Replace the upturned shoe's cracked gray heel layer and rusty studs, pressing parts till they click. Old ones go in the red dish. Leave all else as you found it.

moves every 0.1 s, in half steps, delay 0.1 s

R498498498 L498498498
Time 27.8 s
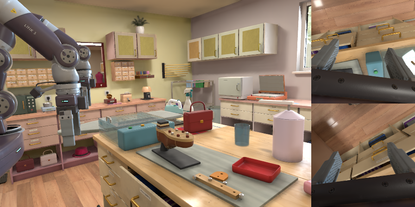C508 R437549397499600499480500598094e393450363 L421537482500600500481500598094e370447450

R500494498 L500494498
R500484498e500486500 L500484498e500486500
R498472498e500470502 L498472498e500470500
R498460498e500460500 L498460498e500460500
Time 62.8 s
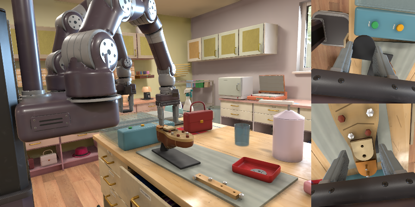C508 R510559477500600500412500452063e489450434 L461548506500600500588500547042e441426487

R500512498
R500524498
R500530498
R500526498
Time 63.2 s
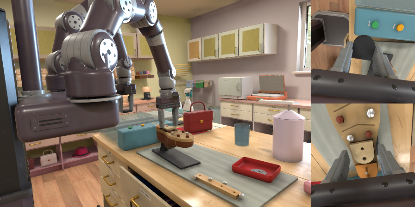C508 R511564477500600500412500452059e490453436 L461548505500600500588500547042e441426487

R499516496
hold
hold
R500498498500500500460
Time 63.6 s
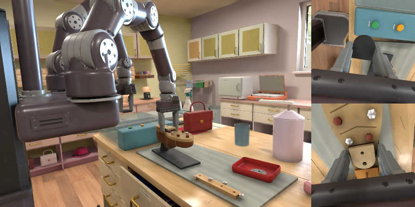C508 R510566476500600500412500452059e490455437 L461547505500600500588500547042e441426487

R500498498500500500460
R500498498500500500460
R500498498500500500490
R500498498502500500490
R498498498502500500490
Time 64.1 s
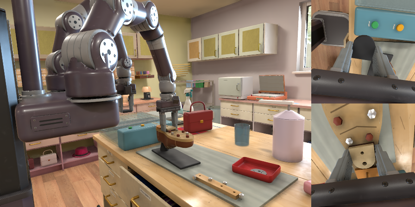C508 R511566477500600500412500452047e490455437 L461548506500600500588500547042e441426487

hold
R500498498
hold
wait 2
R499478496
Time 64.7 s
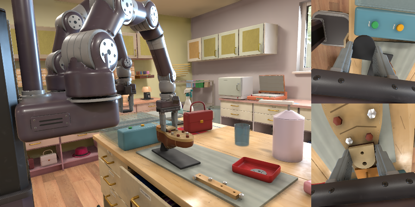C508 R511566477500600500412500452047e490455437 L461548505500600500588500547042e441426487

R496460503
R482456530
R466464556498498500500
R467480558
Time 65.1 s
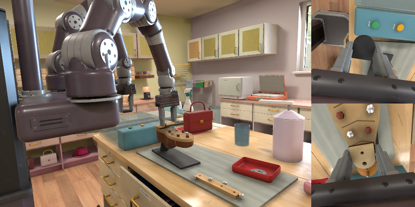C508 R508559481500600500412500452047e487452438 L461547505500600500588500547042e441426487

R476496544
R488502521
R496500503
hold
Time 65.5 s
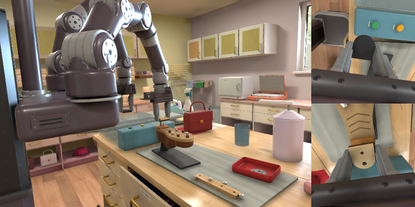C508 R504558490500600499412500452047e485454441 L461548506500600500588500547042e441426487

hold
R500506498
R500514498
R499516496
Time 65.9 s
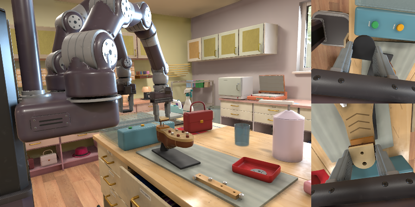C508 R504559489500600499412500452047e485455441 L461547505500600500588500547042e441426487

R499514496
hold
hold
R500498498
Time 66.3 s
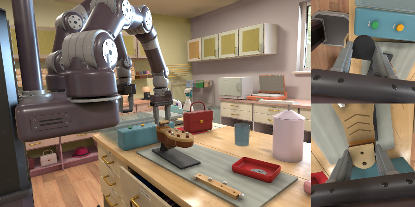C508 R504561489500600500412500452047e485456442 L461548506500600500588500547042e441426487

hold
R500500498
R499506496
R499512496
R500514498
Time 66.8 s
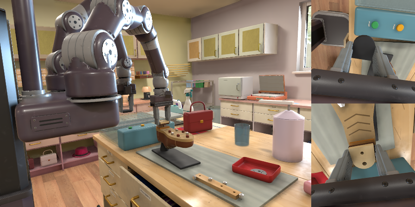C508 R504563489500600499412500452047e485458442 L461548506500600500588500547042e441426487

R500514498
hold
R499504496502500500512
hold
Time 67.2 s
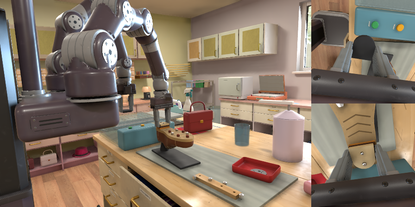C508 R504564489500600500412500452047e486459443 L461547505500600500588500547042e441426487

R500500498
R500498498500500500500
hold
hold
R500480498
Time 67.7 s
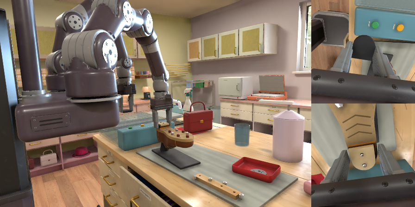C508 R504565489500600500412500452059e486459443 L461548506500600500588500547042e441426487

R501464496500502500500
R510462478500512500500
R521470455500522500465 L501498496
R530482439500530500500 L513500491
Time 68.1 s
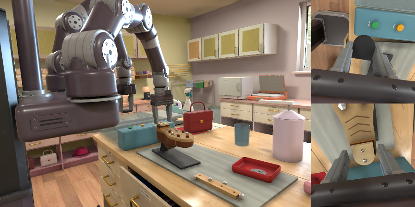C508 R505559486500600500410500457054e486452438 L461548506500600500588500547042e441426487

R535492432500534500500 L528502486
R539496431500536500500 L553504479
R537498429498536500500 L574508471
R537498429498536500500 L585510466
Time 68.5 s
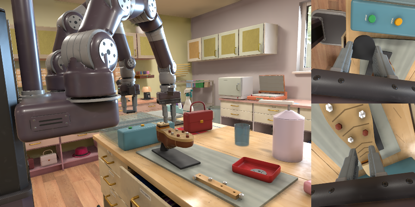C508 R513557472500600500402500482024e491447430 L470549502499600500588501547042e448429485

R537496429500536500500 L591510465
R535496432500536500500 L590510463
R534498436498534500500 L589510464
R525498450498526500500 L587510466
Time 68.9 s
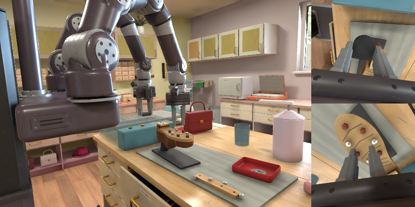C508 R522557457500600500400500510024e496444422 L490551495499600500588501547042e459435480

R514498469500516500500 L578514470
R507498484 L551518479
R501498494498502498500 L524520489
L507512496
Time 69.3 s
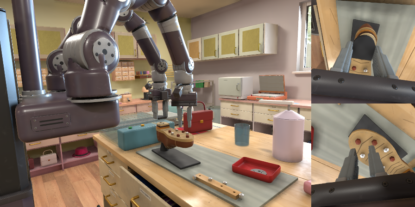C508 R525557451500600500402500520024e497443420 L504555489499600500588501547042e467441477

hold
hold
hold
L498506500
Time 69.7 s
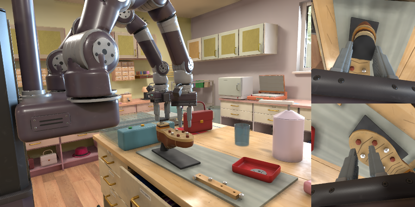C508 R525557451500600499402500520024e497443420 L505556489500600500588500547042e467442477

L498514500
L498514500
L498510500
L498506498
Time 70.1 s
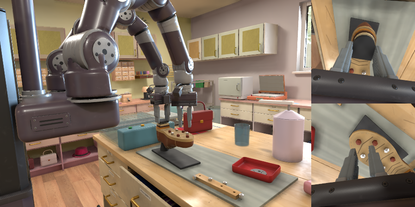C508 R525557451500600499402500520024e497443420 L505559489500600500588500547042e469444478

hold
hold
hold
L498510498
L498518498
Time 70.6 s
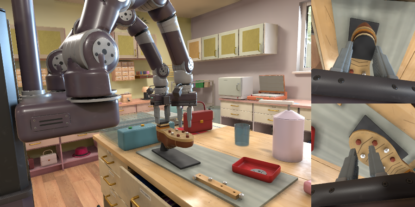C508 R525557451500600499402500520024e497443420 L505559489500600500588500547042e469444478

L498526498
L498532498
L498534498
hold
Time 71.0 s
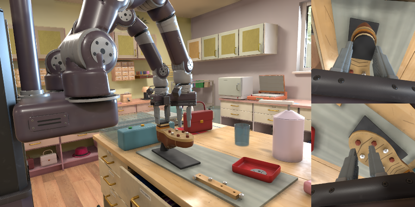C508 R524556451500600500402500520024e497443420 L505560489500600500588500547042e469445478

hold
L498518498
L498506498500500500511
L498502498
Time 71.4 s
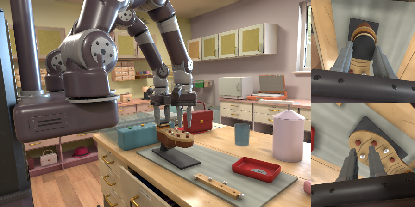C508 R525557451500600499402500520024e497443420 L505560489500600500588500547045e469445478

hold
L497494496
L497492496
R498500498502504500500 L498482498
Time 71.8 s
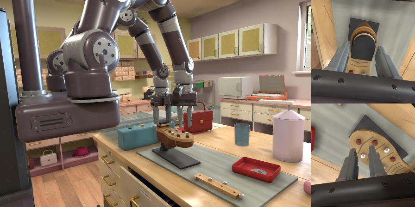C508 R525556451500600499402500520024e497443420 L505560489500600500588500547053e469444478

R500502498500510500500 L501474496498500498500
R502502498500520500500 L510474480489500494500
R501502496500528500500 L519480461480500490500
R501504494500532500500 L525488450474500485500
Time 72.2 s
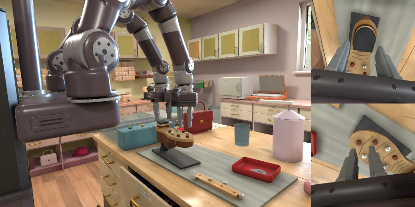C508 R525557451500600500406500534024e497443420 L507555485504600492588500547053e466441477

R501504494500534500500 L530496445472500483460
R501504496502534500500 L531504443470500484460
R501504496502534500500 L529510441468500482462
R499504494500534500500 L529512443468500482500
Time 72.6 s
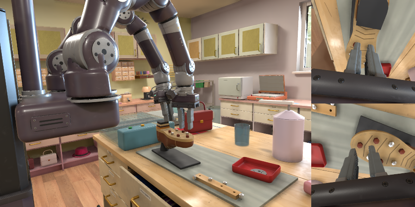C508 R526558450500600500418500558024e498444420 L514556472515594471588500547007e467444478

R499504494500534500500 L528516449470500484500
R501504494500534500500 L519524463479500488500e520536508
R501504494500534500500e501508496 L510532478488500492500e522532508
R501504496500534500500 L504530489
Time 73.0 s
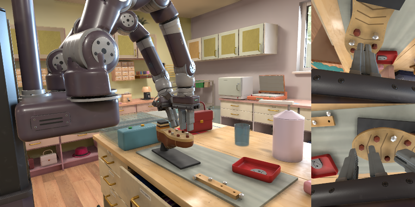C508 R526560449500600500436500577024e499445419 L518561464523587457588500547002e472451479

R501502496500530500500 L499522496
R499500496500522500500 L498510498
R499502496500514500500
hold
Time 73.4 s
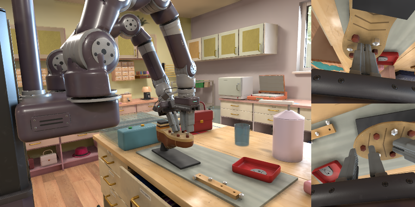C508 R526560448500600500451500587024e499445419 L518564464524587456588500547002e473454480

R498498498500502500500
R498498500
hold
R498500498
R498510498 L498506498
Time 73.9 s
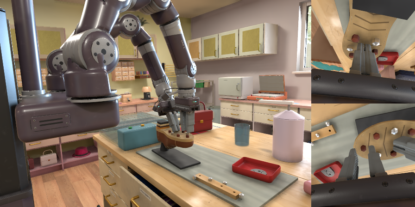C508 R526561448500600500452500588024e499445419 L518564464524587456588500547002e473454480

R498520500 L498508498500500500500
R500524500 L498512498
R500522500 L498516498
R500514500 L498518498
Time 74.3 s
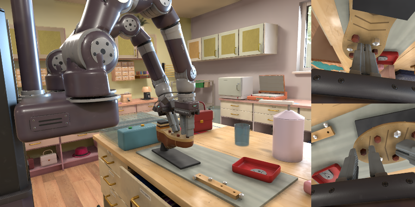C508 R526565448500600499452500588024e501449421 L518564464524586456588499547002e473454480

L498522498
hold
R500500500500498500476
hold
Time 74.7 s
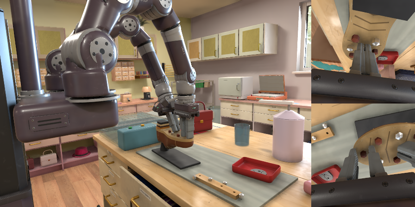C508 R526566448500600500451500587011e501450421 L518564464524586456588499547002e473454480

R502500500500500500500
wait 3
R502488500
R502478500
R502466500
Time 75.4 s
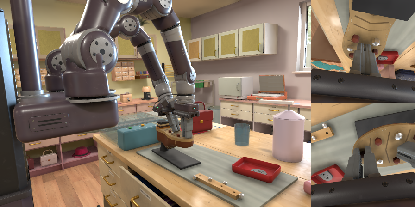C508 R526566448500600500451500587010e500449421 L518564464524586455588500547002e473454480

R500464500
R500484500
hold
hold
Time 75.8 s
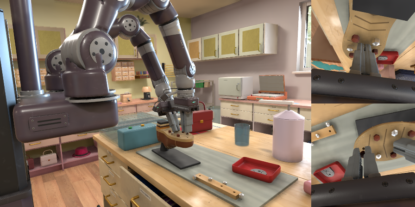C508 R526560448500600500451500587010e499446419 L518564464524586456588499547002e473454480

hold
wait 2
R503500504
R503502505
hold
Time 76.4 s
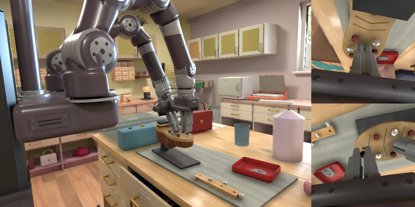C508 R526560448500600500451500587010e499446420 L518564464524586456588499547002e473454480

hold
R512492498500498500500
R527488492500496500500
R551494481500492500500
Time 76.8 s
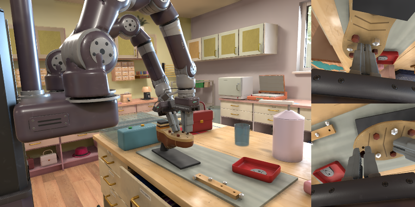C508 R528560448500600500451500587010e500446419 L518564464524586456588499547002e473454480

R572506473500488500500
R581524469500486500500
R583540469500486498500
R580550470499486496500
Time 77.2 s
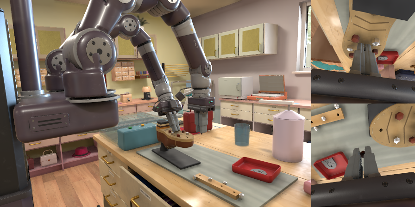C508 R543563442499600500443499582010e511452415 L518564464524586456588499547002e473454480

R578556470500486498500
R578556472500486498500
R576556472500486498500
R568554474500486498500
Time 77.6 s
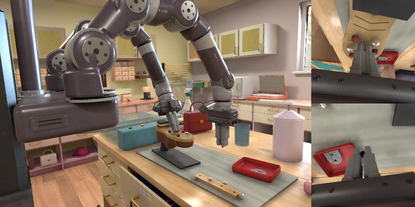C508 R560575435499600500434499575010e523467412 L518564464524586456588499547002e473454480

R559554478499488496500
R538552488499494496500
R516550497
R504542499
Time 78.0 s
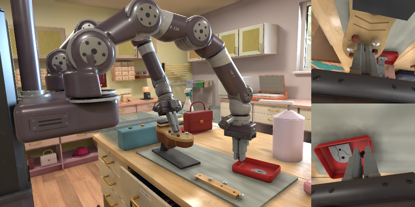C508 R571587431500600500429500571010e528480411 L518564464524586456588500547002e473454480

R502532500
R500518502
hold
hold
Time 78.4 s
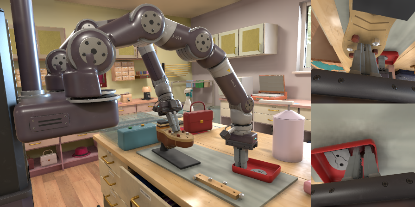C508 R571592431500600500430500571010e529484411 L518564464524586456588499547002e473454480

hold
hold
R500500500500500500510
R500500500500500500506
R500496500 L498518498
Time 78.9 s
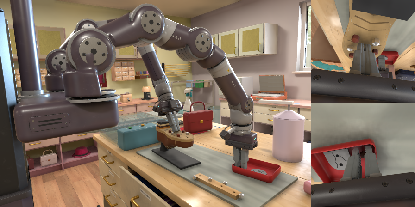C508 R571592431500600500429500571020e529484411 L518564464524586456588499547002e473454480

R500474502 L498500498
R493454497500498500508 L495480503
R461460479500488500500 L478470533
R426478458498478500500 L459476561
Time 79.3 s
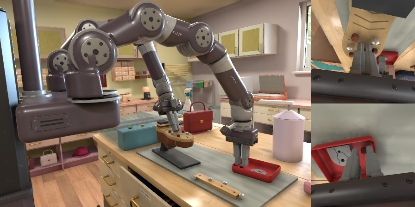C508 R570586430501600500428500569024e526475410 L518561465523587456588500547002e470451481

R410494451498474500500 L461500557
R408504449500472502500 L474520542
R412508449500472502500 L488526521
R418508449498474500500 L495520507
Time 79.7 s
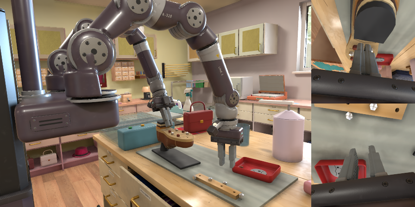C508 R551585420500600501416500554024e521465405 L511562476524586456588500547002e468452488

R435506460498480500500 L498510500
R456504476500488502500
R480502490
hold
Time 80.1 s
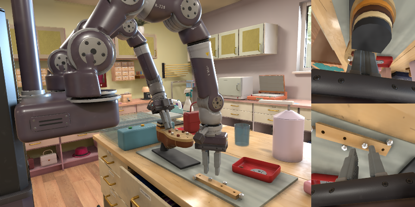C508 R539586412500600501409500542024e519463403 L511564476524587456588500547002e468453489

hold
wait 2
R498498500
hold
hold
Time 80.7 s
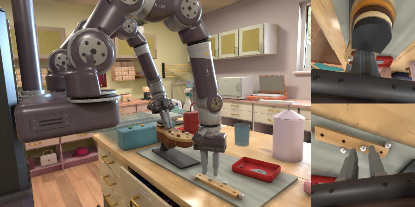C508 R539586412500600500410500543024e519463403 L511564476524587456588500547002e468453489

R496510501500500498497
R496520501
R498522500
R498522498
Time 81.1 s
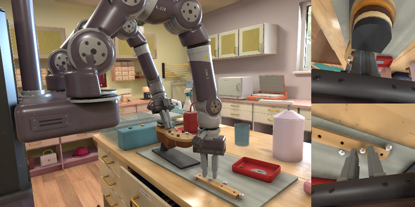C508 R539590412500600500409500542021e519466404 L511564476524587456588500547002e468453489

R498512498
hold
R498498500
R498498500500500500479
hold
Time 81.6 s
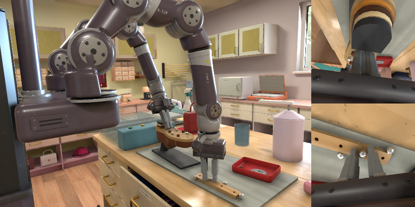C508 R539592412501600500409500543021e520467404 L511564476524587456588500547002e468453489

hold
hold
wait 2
R498484500
R498468502
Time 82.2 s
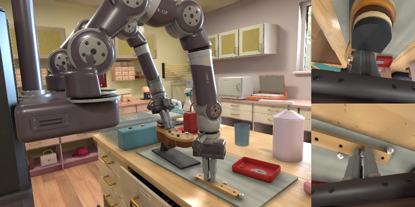C508 R539591412500600500409500543010e519466404 L511564476524587456588500547002e468453489

R493448516500508500500
R488434531500516502500
R481426549498524502500
R478424562500530502500
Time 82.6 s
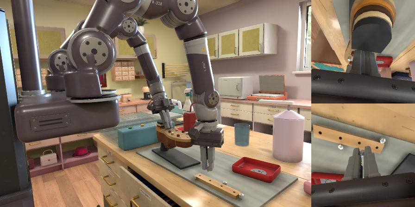C508 R537579417501600500413500550010e513455407 L511564476524587456588500547002e468453489

R475424568500532502500
R474428571500534502500
R474442571500534502500
R474458573502534502500
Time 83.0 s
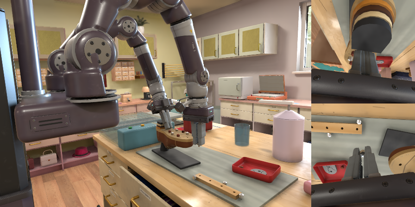C508 R532563432501600499429501570010e503444412 L511564476524586456588500547002e468453489

R474478573502534502500
R475494568500532502500
R483502548500524500500
R491506526502514500500
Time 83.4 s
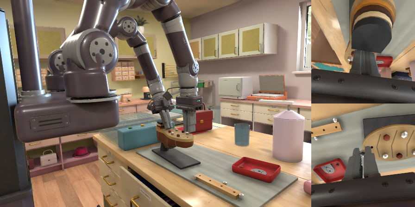C508 R527560446500600499448501585010e499445419 L511564476524586456588500547002e468453489

hold
R498500502502502500500
hold
hold
